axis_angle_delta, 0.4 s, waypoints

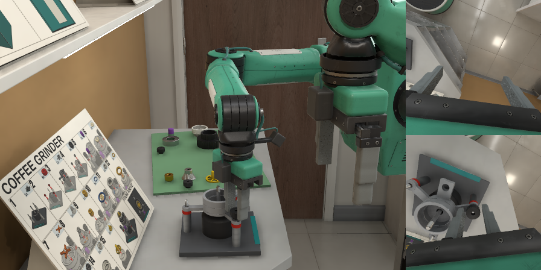R 501 232 979, 1 0 -100, -41 91 -1, 32. L 430 559 1201, 0 0 -100, 0 100 0, 110. Camera 674 1087 1457, -12 -93 -34, -99 13 -3

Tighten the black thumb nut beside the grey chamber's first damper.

right position: 0.0 0.0 0.0; rotation: -0.04 0.02 -1.00 5.8; gripper: 0.0
left position: 0.0 0.0 0.0
